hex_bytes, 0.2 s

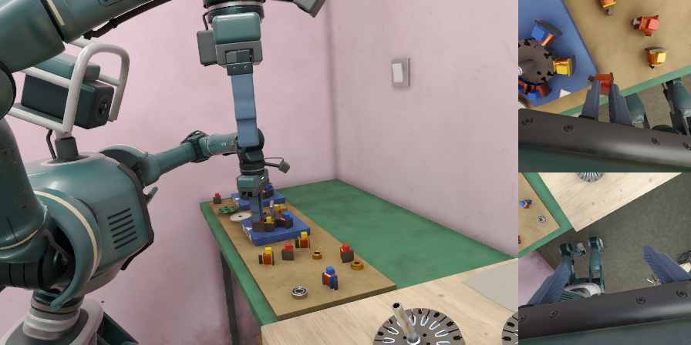R -19 55 469, 0 100 0, 3 0 -100, 110. L -39 359 1015, 0 100 0, -35 0 -94, 14. Base. Camera 465, -2 23 97, 100 10 0

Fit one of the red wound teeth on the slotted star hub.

8008008008008008000007A86D672D80C7EC9A8FFE800800800
